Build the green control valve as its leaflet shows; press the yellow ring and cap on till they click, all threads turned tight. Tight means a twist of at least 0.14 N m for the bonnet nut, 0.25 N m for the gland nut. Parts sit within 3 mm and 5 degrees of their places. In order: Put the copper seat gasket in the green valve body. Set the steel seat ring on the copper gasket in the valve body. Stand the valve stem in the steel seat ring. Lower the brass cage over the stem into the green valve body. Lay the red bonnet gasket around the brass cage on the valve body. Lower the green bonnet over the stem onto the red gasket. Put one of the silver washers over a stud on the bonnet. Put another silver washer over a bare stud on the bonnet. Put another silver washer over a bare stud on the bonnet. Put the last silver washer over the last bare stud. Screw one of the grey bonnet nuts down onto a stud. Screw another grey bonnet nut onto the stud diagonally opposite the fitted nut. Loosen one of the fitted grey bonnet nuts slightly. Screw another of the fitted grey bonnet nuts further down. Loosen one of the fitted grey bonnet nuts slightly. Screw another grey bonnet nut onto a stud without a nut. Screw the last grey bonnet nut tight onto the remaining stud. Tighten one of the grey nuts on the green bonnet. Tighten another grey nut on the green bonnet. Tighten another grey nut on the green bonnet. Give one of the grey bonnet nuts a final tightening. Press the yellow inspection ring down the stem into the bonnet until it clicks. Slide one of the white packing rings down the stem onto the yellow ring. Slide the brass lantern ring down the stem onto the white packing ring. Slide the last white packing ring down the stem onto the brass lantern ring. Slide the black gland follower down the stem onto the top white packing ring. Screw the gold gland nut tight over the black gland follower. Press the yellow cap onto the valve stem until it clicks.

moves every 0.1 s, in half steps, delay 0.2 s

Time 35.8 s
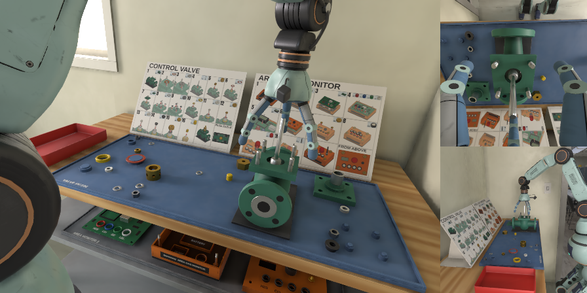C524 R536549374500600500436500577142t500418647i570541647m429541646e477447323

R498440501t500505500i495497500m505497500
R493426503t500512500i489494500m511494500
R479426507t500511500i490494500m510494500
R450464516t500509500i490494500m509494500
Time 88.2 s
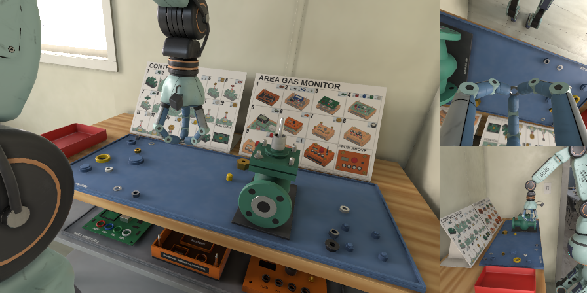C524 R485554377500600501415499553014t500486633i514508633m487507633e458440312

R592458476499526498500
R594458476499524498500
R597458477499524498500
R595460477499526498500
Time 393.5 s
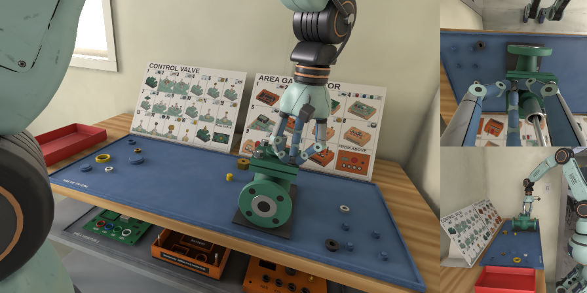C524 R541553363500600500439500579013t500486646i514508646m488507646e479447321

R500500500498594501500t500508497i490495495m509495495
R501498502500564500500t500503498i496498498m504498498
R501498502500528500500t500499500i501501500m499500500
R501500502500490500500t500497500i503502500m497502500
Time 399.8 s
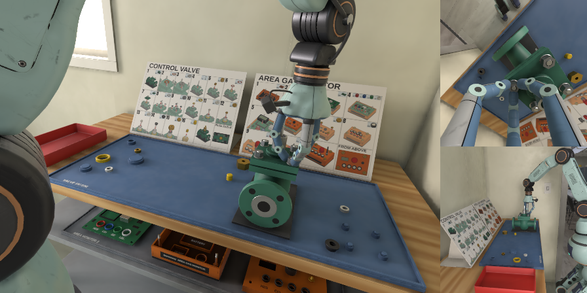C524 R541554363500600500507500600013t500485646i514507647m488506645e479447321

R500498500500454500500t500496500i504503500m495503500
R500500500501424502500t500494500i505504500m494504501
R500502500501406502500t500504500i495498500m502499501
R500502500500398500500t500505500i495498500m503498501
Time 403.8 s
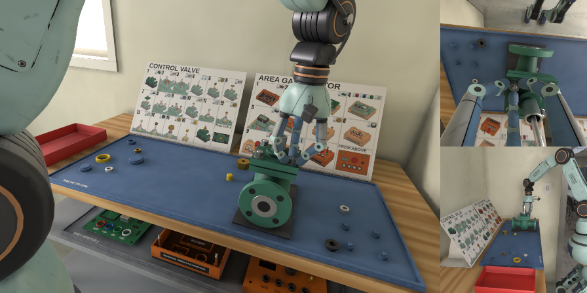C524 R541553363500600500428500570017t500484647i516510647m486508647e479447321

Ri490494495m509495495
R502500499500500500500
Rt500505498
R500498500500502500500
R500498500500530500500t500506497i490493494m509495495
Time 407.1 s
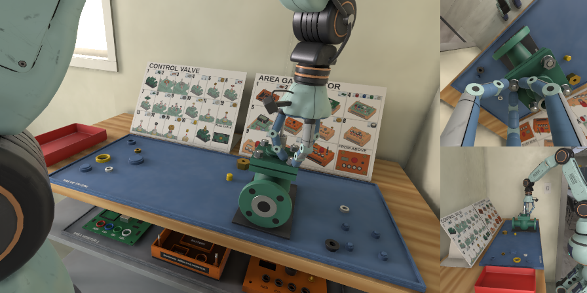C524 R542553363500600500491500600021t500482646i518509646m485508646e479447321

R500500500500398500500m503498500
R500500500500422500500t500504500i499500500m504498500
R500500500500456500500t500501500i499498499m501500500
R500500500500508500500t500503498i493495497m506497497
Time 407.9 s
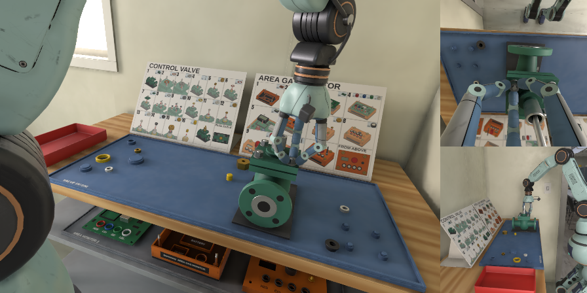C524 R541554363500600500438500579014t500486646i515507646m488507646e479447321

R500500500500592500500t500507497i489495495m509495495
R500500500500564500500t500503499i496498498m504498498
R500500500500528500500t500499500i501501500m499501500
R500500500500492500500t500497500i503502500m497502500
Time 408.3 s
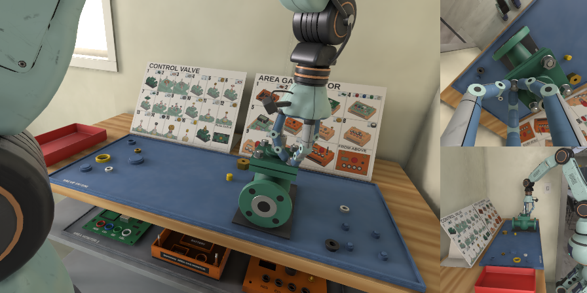C524 R541554363500600500505500600013t500485646i514507646m488506646e479447321

R500500500500460500500t500496500i504503500m496503500
R500500500500430500500t500494500i505504500m494504500
R500500500500408500500t500502501i497499500m502500501
R500500500500398500500i496499500m503499501
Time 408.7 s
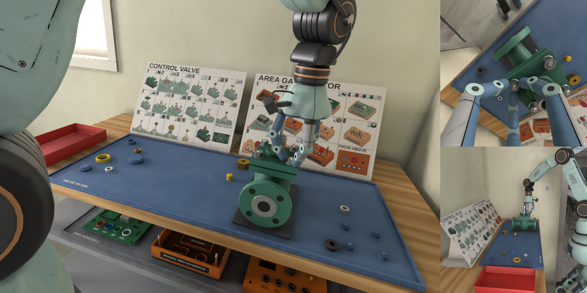C524 R542554363500600500490500600021t500482646i518509646m485508646e479447321

R500500500500396500500i492496500
R500500500500422500500t500505500i498499500m504497500
R500500500500458500500t500503498i497498498m504498498
R500500500500508500500t500506496i492495495m509495495
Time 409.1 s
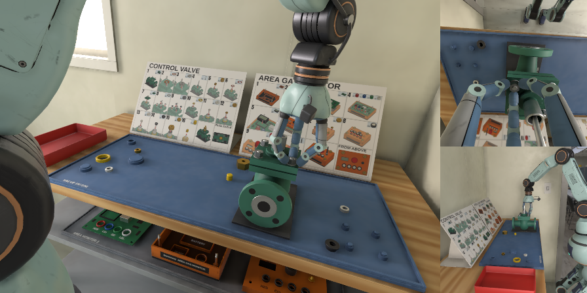C524 R541554363500600500430500572018t500484647i516510647m486508647e479447321

R500500500500558500500t500506496i490494494m510495494
R500500500500586500500i491496495m509495495
R500498500500600500500i490496495
R500498500500602500500t500507497i489496495m510495495
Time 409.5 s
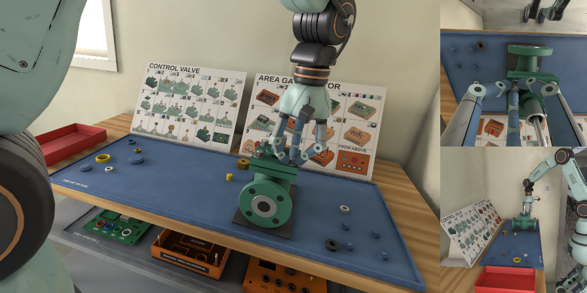C524 R541554363500600500432500574014t500486645i515508646m487507646e479447321

R500498500500594500500i490496495m509495495
R501498502500564500500t500503499i495499498m503498498
R499498503500530500500t500499500i500501500m499500500
R499498503500492500500t500498500i501503500m497501500
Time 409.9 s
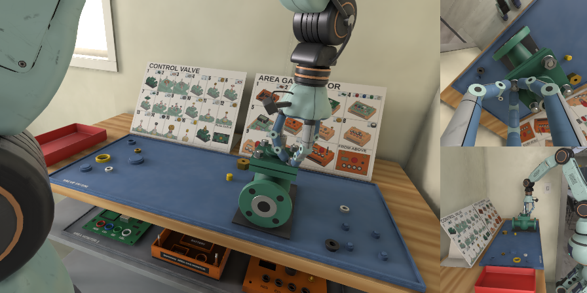C524 R542554363500600500505500600014t500486646i516507646m488507646e479447321

R498500501500460500500t500496499i503504500m495502500
R500500500500430500500t500494499i504504500m494504500
R500500500500410500500t500494500i502502500
R500500500500434500500t500497501m497502501
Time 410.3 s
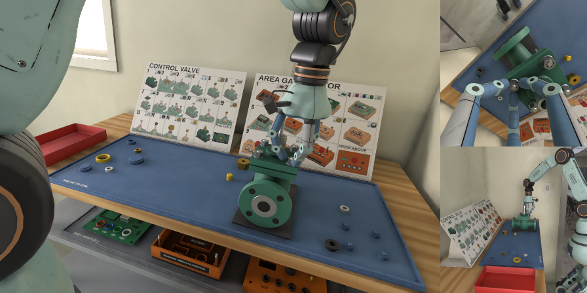C524 R541554363500600500491500600022t500482646i518509646m485509646e479447321

R500500500500474500500t500499501
hold
hold
hold
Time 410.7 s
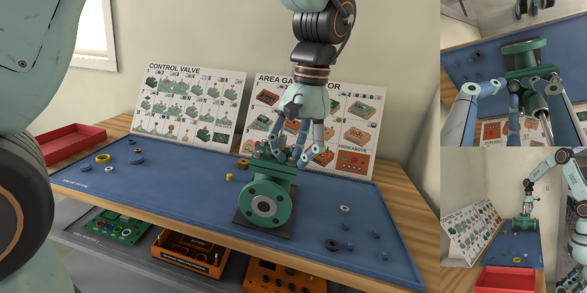C524 R541554363500600500454500589029t500477646i520511646m481511647e479447321

hold
R500502500
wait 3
R497500499500512500500t500502500i499500500m502498499
R495500498500522500500t500507497i492496497m509495496
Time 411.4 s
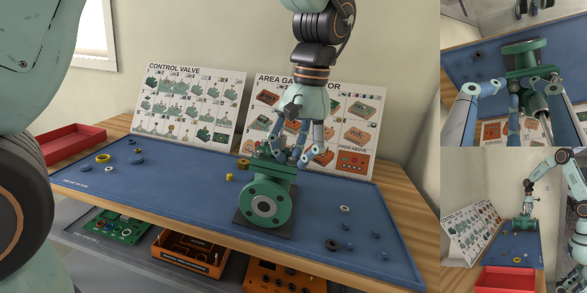C524 R542554363500600500454500589029t500477647i520511646m480511647e479447321

R497500499500516500500t500505500i497498500m504498500
Rt500503501i498499501m502499501
Rt500502502i499499502m501499502
Rt500504501i497498501m503498501
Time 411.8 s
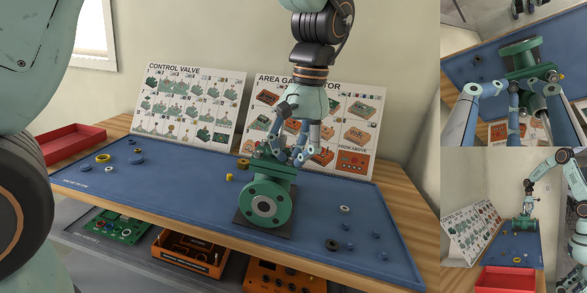C524 R541554363500600500463500593020t500481645i516509645m485509645e479447321

Rt500505500i496498500m504498500
Ri495497500m505497500
Rt500503499i498499499m503498499
Rt500516492i482490489m519489488
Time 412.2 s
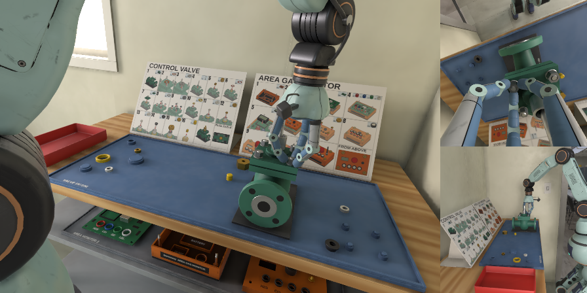C524 R541554363500600500464500593015t500485648i514508647m487508647e479447321

Rt500527482i469482474m532481473
Rt500534475i462478463m539478461
Rt500531478i465480468m536479466
Rt500525484i471483476m530482475
Rt500526483i469482474m532481473
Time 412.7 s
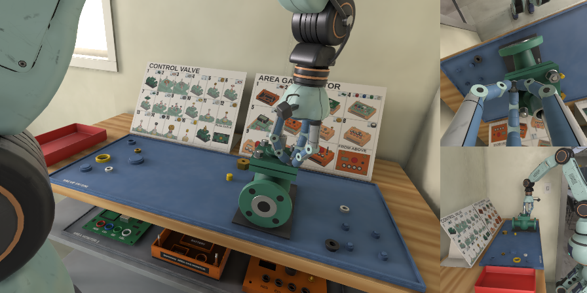C524 R541554363500600500464500593010t500488646i512507646m489507646e479447321

Rt500529480i466480469m535479468
Rt500532477i463479465m537478463
hold
R498500501500502500500
R498498501500506500500
R498498501500508500500
R498498501500508500500
R498498501500510500500
R498498501500514500500
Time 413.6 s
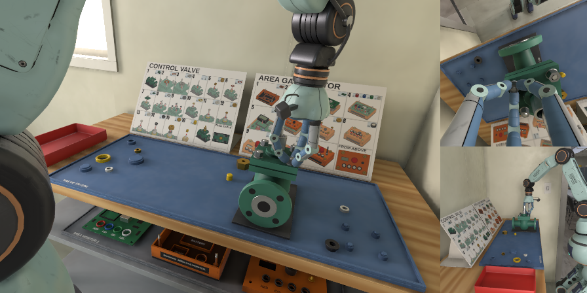C524 R541554363500600500467500594010t500488646i512507646m489507646e479447321

R498498501500516500500
R498498501500516500500m536476464
R498498501500518500500
R498500501500520500500
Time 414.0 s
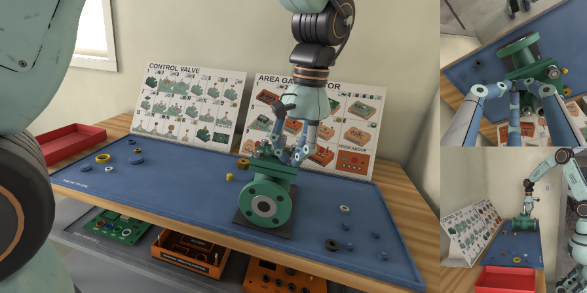C524 R541554363500600500476500597010t500488646i512506646m490508646e479447321

R498500501500522500500
R498498501500522500500i461482465m534475464
R498498501500522500500
R498498501500522500500
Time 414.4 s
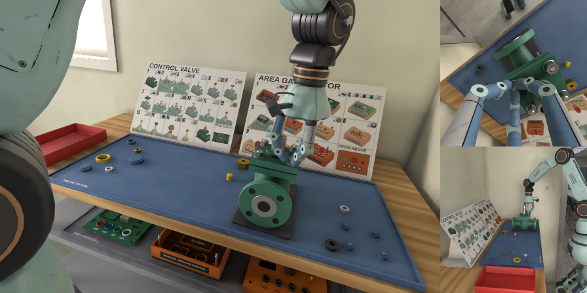C524 R541554363500600500490500600010t500488646i513505646m490508646e479447321

R498498501500516500500
hold
Ri460483464m533474464
hold
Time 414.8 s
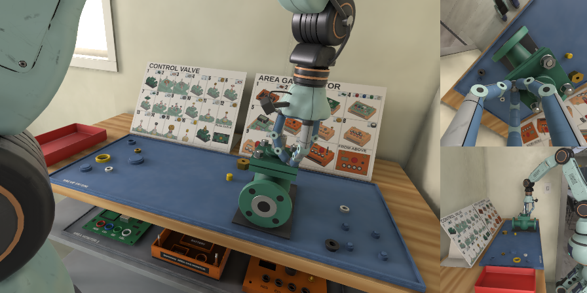C524 R541554363500600500504500600010t500488646i513505646m490508646e479447321

hold
R498498501500508500500
R498498501500512500500
R498498501500510500500
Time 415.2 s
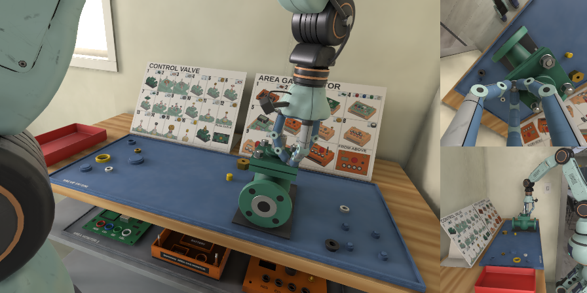C524 R541554363500600500505500600010t500488646i512506646m490508646e479447321

Ri460483464m534473464
hold
hold
Rt500517490i477490485m520485485
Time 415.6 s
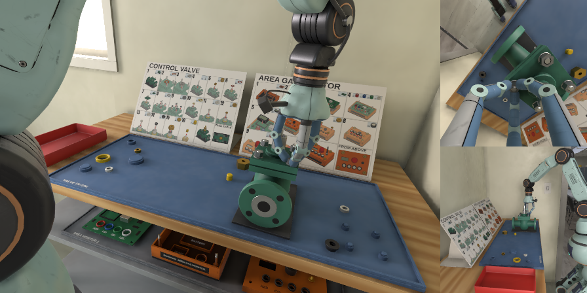C524 R541554363500600500511500599010t500488646i512506646m490508646e479447321

Rt500501500i500499500m501500500
Rt500498500i502501500m499501500
Rt500496500i503502500m497502500
Rt500493499i505504499m494503499
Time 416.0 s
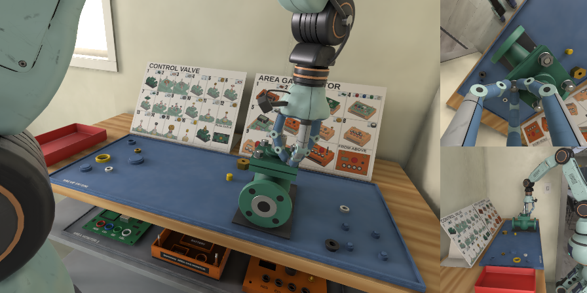C524 R541554363500600500511500599012t500487647i513506646m489508647e479447321

Rt500493499i505504500m493502499
Rt500496500i503503500m495501500
Ri501501501
Rm500500501
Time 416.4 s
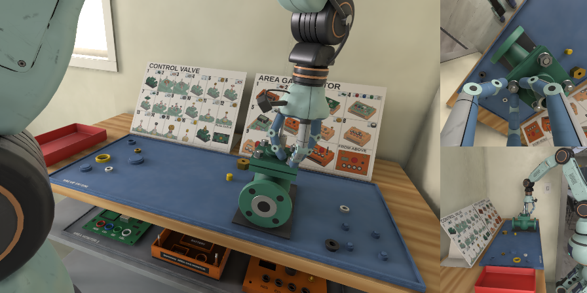C524 R541554363500600500511500599024t500479646i518509646m484511646e479447321

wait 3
R500500500500470500500
R500500500500442500500
R500500500500432500500
R500500500500432500500
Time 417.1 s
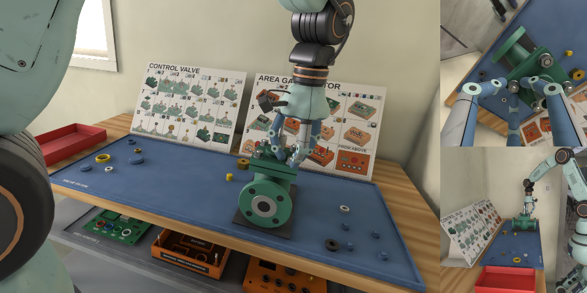C524 R541554363500600500502500600027t500478647i519510647m481511647e479447321

R500500500500430500500
R500500500501432502500t500505500i495498500m505497500
R500500500503436501500
R500500500502444499500t500505500i495498500m505497500
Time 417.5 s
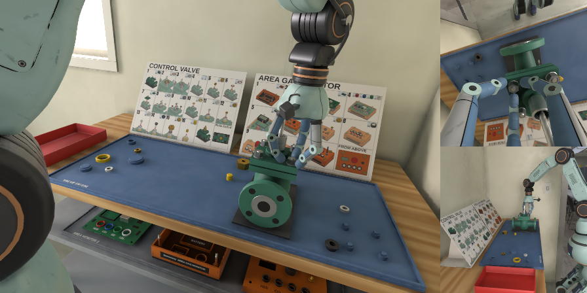C524 R541554363500600500452500588027t500478647i519510647m482511647e479447321

R500500500499456498500t500505500i495497500m505497500
R500500500500472500500t500505500i495497500m505497500
R500500500500486500500t500500499i497498500m501499499
Rt500512493i484491489m517490489
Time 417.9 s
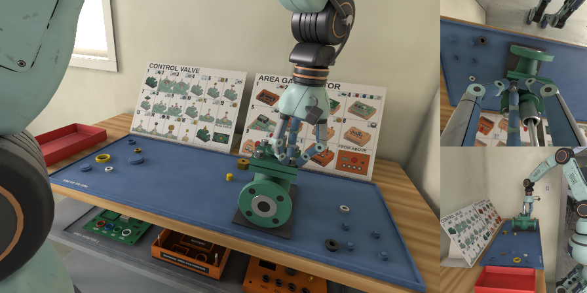C524 R541554363500600500420500560016t500484647i514508647m486508647e479447321

Rt500524485i470482475m531482475
Rt500532478i462478462m539478462
Rt500529480i465480467m536480466
Rt500523486i470483476m530483476
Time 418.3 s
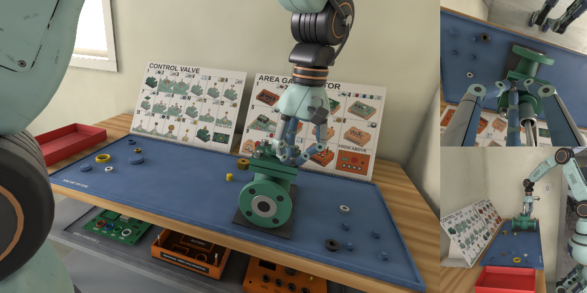C524 R541554363500600500416500555011t500486646i511506646m488507647e479447321

R500498500500502500500t500522487i472484478m528483478
R500498500500504500500
R500498500500506500500
R500498500500508500500
R500498500500510500500t500523485i469484475m530482475
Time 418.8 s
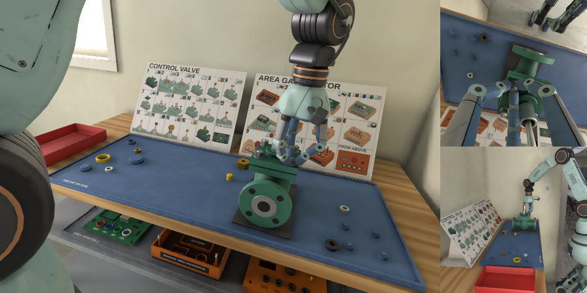C524 R541554363500600500417500556010t500487645i512506646m489507646e479447321

R500498500500510500500t500526483i466482471m533480471
R500498500500510500500t500529480i463481466m535478466
R500498500500514500500t500530479i462480464m536477464
R500498500500516500500
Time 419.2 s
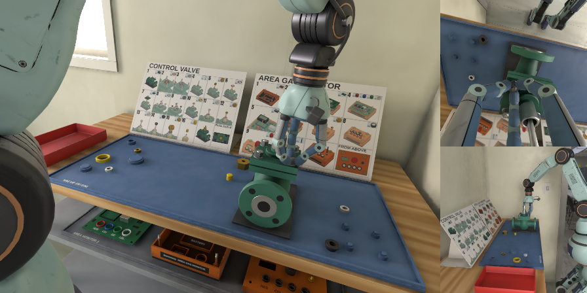C524 R541554363500600500421500561010t500487645i512506646m489508646e479447321

R500498500500516500500
R499498498500516500500
R499498498500516500500i461482464m534476465
R497498499500518500500
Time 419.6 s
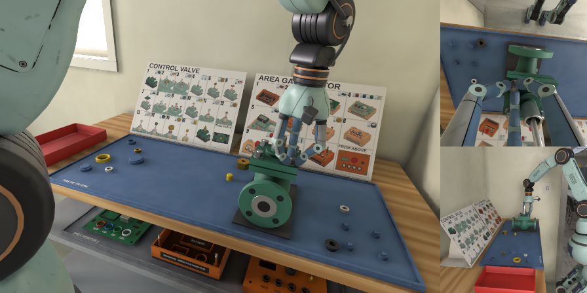C524 R541554363500600500428500570010t500487645i513505646m491508646e479447321

R497498499500518500500
Ri460483463m533474465
R497498499500504500500
hold
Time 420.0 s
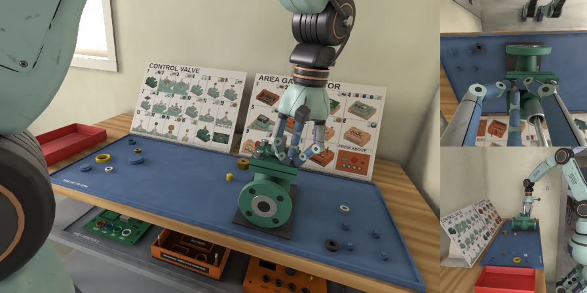C524 R541554363500600500437500578010t500487645i513504646m491509646e479447321

hold
R499498498500514500500i460484463m533474465
R499498498500526500500
R497498499500520500500
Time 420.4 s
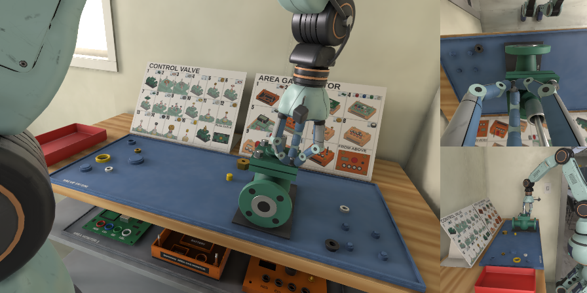C524 R541554363500600500439500579010t500487645i513505646m490508646e479447321

hold
hold
R497498499500506500500t501530479i459485463m532472465
R497498499500512500500
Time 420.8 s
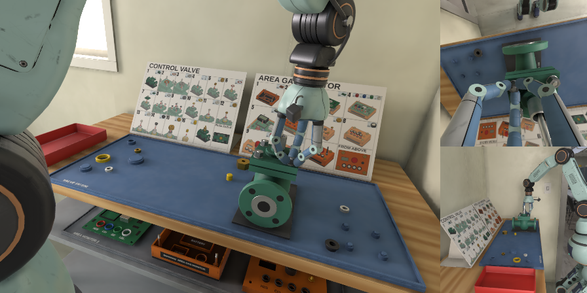C524 R541554363500600500449500586010t500487645i513504646m491509646e479447321

hold
Rt501530479i458486463m532471465
hold
hold
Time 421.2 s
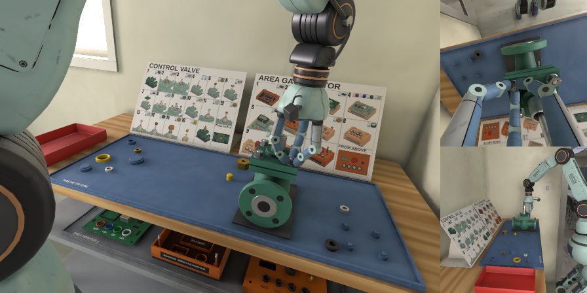C524 R541554363500600500453500588010t500487645i513504646m491509646e479447321

R498498501500510500500
R498498501500516500500
hold
R500498500500504500500
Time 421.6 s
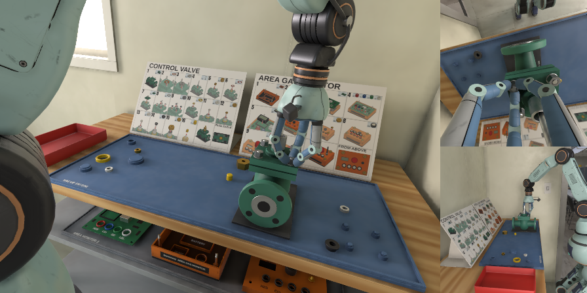C524 R541554363500600500455500589010t500487645i513505646m491508646e479447321

hold
Rt501530479i458486462m532471465
hold
hold
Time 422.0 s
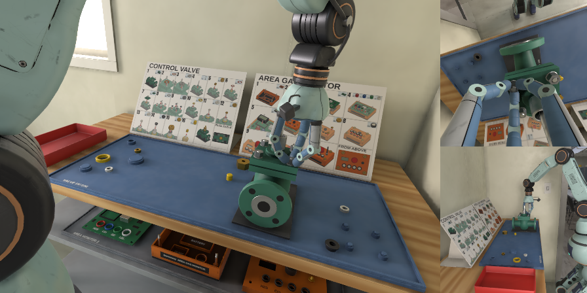C524 R541554363500600500459500591010t500487645i512505646m490507646e479447321

hold
R500496500
Rt501530479
Rt501530479
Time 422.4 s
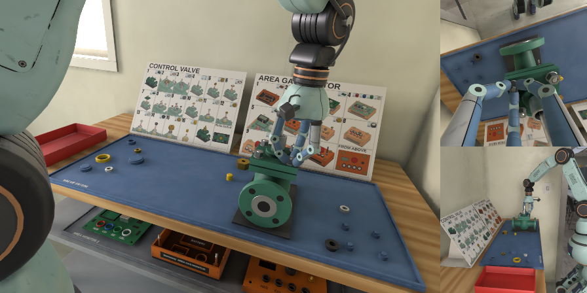C524 R541554363500600500458500591010t500487645i512506646m489507646e479447321

Rt501530479
Rt501530479
R500496500500514500500t501530479
R500496500500536500500t501530479
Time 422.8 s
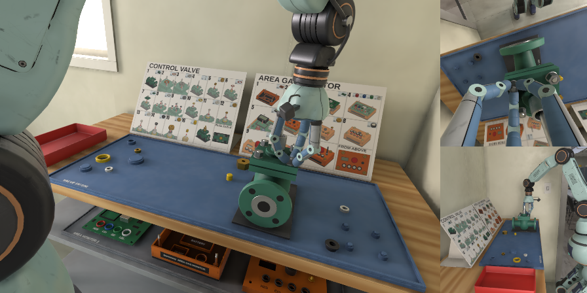C524 R541554363500600500458500591010t500487645i512506646m489507646e479447321

R500496500500540500500t501530479i458486462
Rt501530479
R500496500500506500500t501530479
Rt501530479m532471465
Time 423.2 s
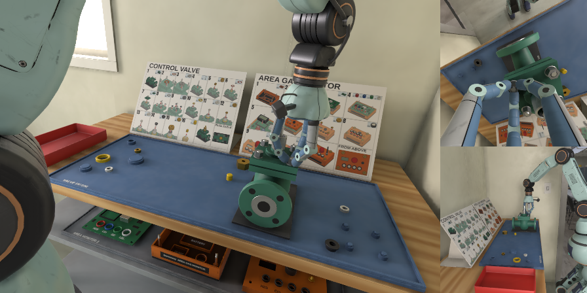C524 R541554363500600500476500597010t500487645i512506646m489507646e479447321

Rt501530479
Rt501530479
Rt501530479m532470465
Rt502530479
Rt502530479
Rt502530479m532470464
Rt502530479
Rt502530479i458487461
Rt501524485i464486471m529477473
Rt500508496i486496493m510491494
Rt500499500i501501500m499500500
Rt500497500i502502500m497501500
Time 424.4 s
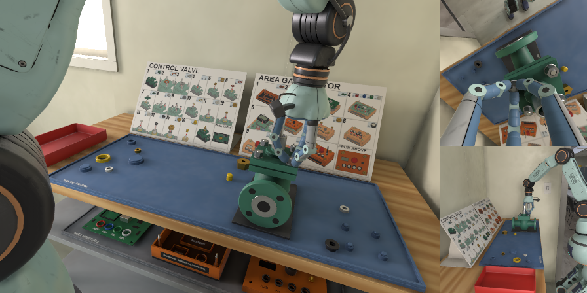C524 R541554363500600501478499598011t500486646i512505646m490508646e479447321

Rt500496500i503503500m496502500
Rt500494500i505504499m493503499
Ri504504500m494502500
Rt500498500m496501500
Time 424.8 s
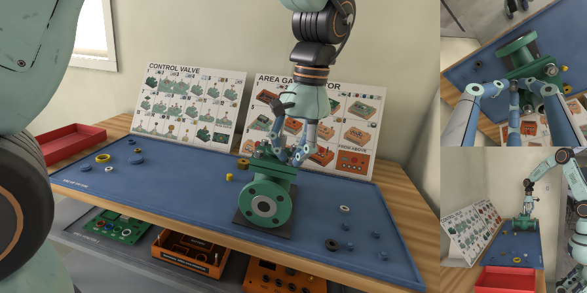C524 R541553363500600501479499598019t500482646i516508647m486509647e479447321

hold
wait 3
R500502500
hold
R500502500
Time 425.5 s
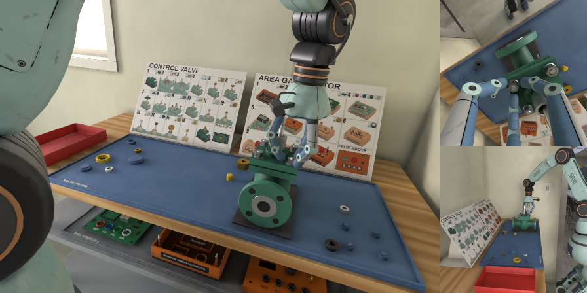C524 R541554363500600500479500598027t500479646i519511647m481511646e479447321

Rt500500501
hold
R500500500500498500500
R500494500500478500500
R500488500500458500500
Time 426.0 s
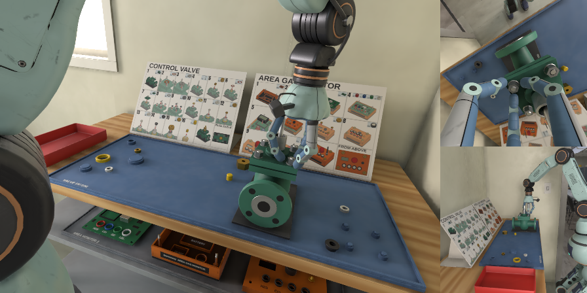C524 R541554363500600500479500598027t500478647i519511647m481511646e479447321

R500478500500466500500
R500468500500484500500
R498452501500490500500
R493434503500484500500
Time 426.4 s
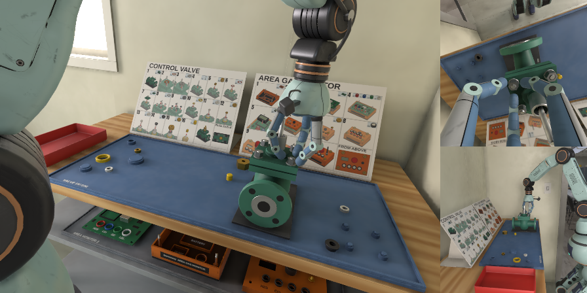C524 R541551363500600500459500591027t500479647i519511647m481511646e478447320

R479420507500470500500
R463420514500460500500
R444452521500450500500
R433498526500444500500
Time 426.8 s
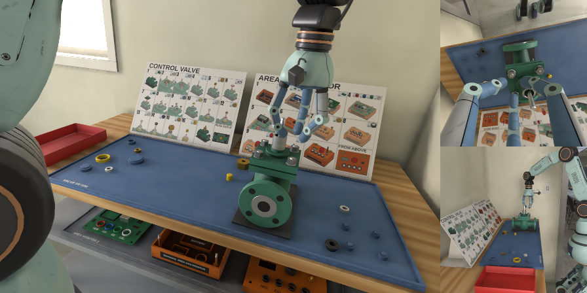C524 R539538363500600500446500584027t500479647i519511647m481511646e473444316

R447546519500450500500
R468576512499462503500
R487572506501476502500
R496558502500484500500
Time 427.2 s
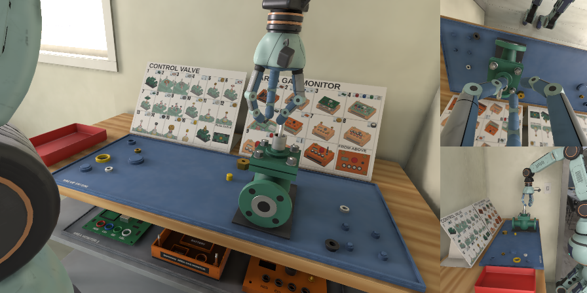C524 R526536368501600500418501557027t500479647i519511647m481511646e466442314

R497532499500492500500
hold
hold
hold
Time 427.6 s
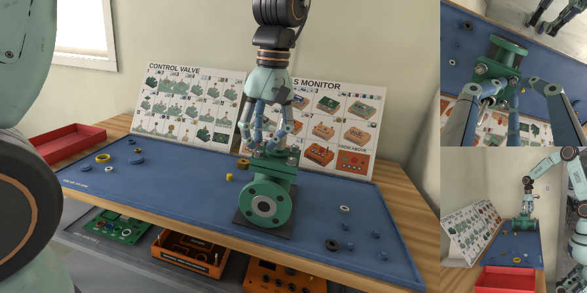C524 R524549369500600500411500546027t500479647i519511647m481511646e469443317

hold
R500512500500496500500t500498500i501500500m499501500
R501524502500492500500
R501524502
